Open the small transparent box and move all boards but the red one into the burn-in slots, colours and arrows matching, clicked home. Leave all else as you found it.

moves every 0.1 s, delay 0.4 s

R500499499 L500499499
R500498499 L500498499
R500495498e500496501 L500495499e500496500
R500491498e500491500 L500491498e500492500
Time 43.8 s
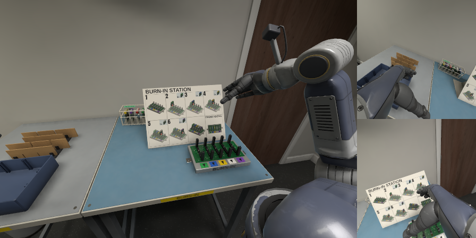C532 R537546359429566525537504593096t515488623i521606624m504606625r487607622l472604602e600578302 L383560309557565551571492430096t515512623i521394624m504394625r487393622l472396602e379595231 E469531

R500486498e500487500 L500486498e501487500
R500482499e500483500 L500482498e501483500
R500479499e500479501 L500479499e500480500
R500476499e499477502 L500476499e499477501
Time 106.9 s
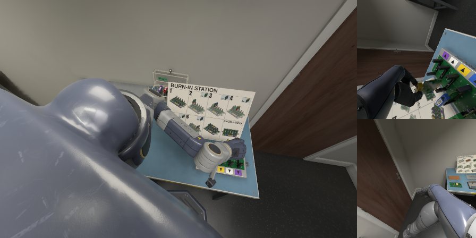C556 R636536223507567574599505487096t515488623i521606624m504606625r487607622l472604602e596568149 L552643307512575565402500518002t515466624i516442625m507455563r490457556l478459551e467604336 E545556

hold
hold
hold
L498499501
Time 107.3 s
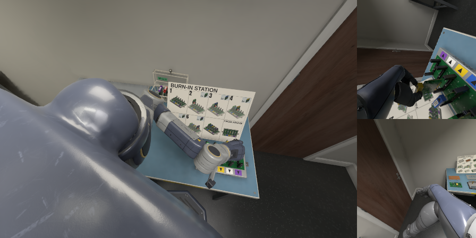C556 R636536223507566574599505487096t515488623i521606624m504606625r487607622l472604602e596568149 L552644307511575565401500517002t515466624i516442625m507455563r490457556l478459551e467605336 E545556

hold
hold
L498500500
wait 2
L499500500500502498500
L499501500499503497500
L498503500
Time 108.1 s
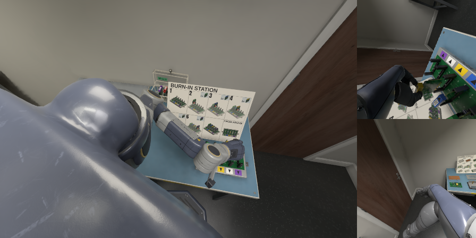C556 R636536223507566574599505487096t515488623i521606624m504606625r487607622l472604602e596568149 L552644307511575565401500517002t515466624i516442625m507455563r490457556l478459551e467604336 E545556

L498504500
L498505500500501500500
L499505500
L499505500
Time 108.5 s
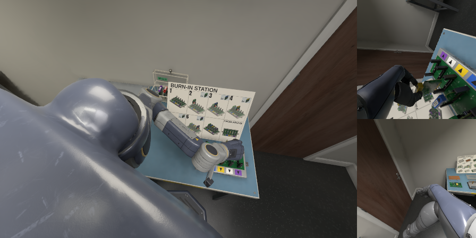C556 R636536223507566574599505487096t515488623i521606624m504606625r487607622l472604602e596568149 L552645307515575564402502519002t515466624i516442625m507455563r490457556l478459551e465603337 E545556

L498506500
L498506500
L499505500
L499505500
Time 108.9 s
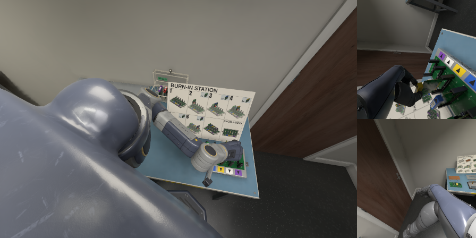C556 R636536223507566574599505487096t515488623i521606624m504606625r487607622l472604602e596568149 L552647307515575564402502520002t515466624i516442625m507455563r490457556l478459551e464603337 E545556

L499505499
L498505500
L498505500
L499505500
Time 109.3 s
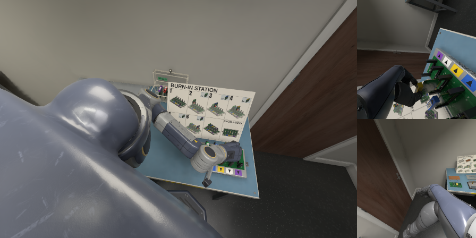C556 R636536223507566574599505487096t515488623i521606624m504606625r487607622l472604602e596568149 L552650307515575564402502520002t515466624i516442625m507455563r490457556l478459551e464604336 E545556

L499505500
L499505499
L498505500
L498505500
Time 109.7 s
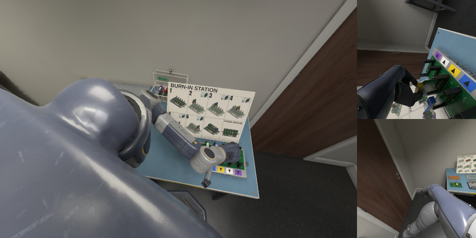C556 R636536223507566574599505487096t515488623i521606624m504606625r487607622l472604602e596568149 L552653307515575564402502520002t515466624i516442625m507455563r490457556l478459551e464605336 E545556

L498505500
L499505500
L499506500
L498507500
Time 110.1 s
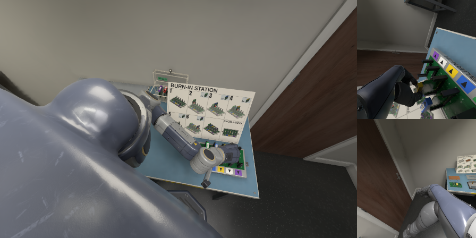C556 R636536223507566574599505487096t515488623i521606624m504606625r487607622l472604602e596568149 L552655307515575564402502520002t515466624i516442625m507455563r490457556l478459551e464605335 E545556

L498508500t503488496
L499499501
L499498501t506488497
hold
